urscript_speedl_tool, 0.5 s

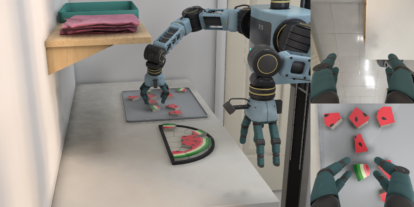R -15 551 1713, -2 94 34, 100 0 8, 52, tips 19 -34 131, 19 35 131, -19 34 131, -19 -35 131. L 244 440 945, 0 100 0, -12 0 99, 112, tips 19 66 131, 19 -66 131, -19 -66 131, -19 66 131. Base. Camera 602, -1 32 95, 100 2 0

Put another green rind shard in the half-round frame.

speedl(in_tool([-0.012, -0.001, 0.035, 0.00, 0.00, -0.02]), a=5) # right
rq_move(135) # right
set_thumb([0.000, 0.000, 0.000]) # right
set_index([0.000, 0.000, 0.000]) # right
set_middle([0.000, 0.000, 0.000]) # right
set_ring([0.000, 0.000, 0.000]) # right
speedl(in_tool([0.000, 0.000, 0.000, 0.00, 0.00, 0.00]), a=5) # left
rq_move(0) # left
set_thumb([0.000, 0.000, 0.000]) # left
set_index([0.000, 0.000, 0.000]) # left
set_middle([0.000, 0.000, 0.000]) # left
set_ring([0.000, 0.000, 0.000]) # left
set_base([0.000, 0.000, 0.000])
